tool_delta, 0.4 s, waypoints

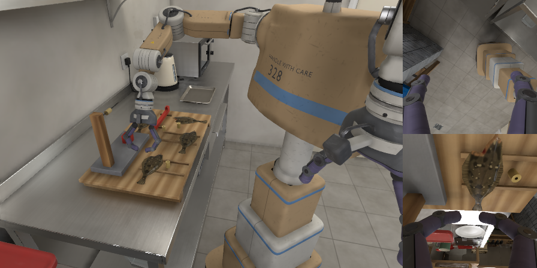R -203 507 670, -9 91 -40, 98 1 -21, 24, tips 0 -20 130, 0 20 131. L 201 263 221, 0 100 0, -45 0 89, 126, tips 0 75 146, 0 -74 147. Base. Camera 1531, 0 54 84, 100 -1 0

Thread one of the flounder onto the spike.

R472521553500544501501i500501500 L499497500500500500500
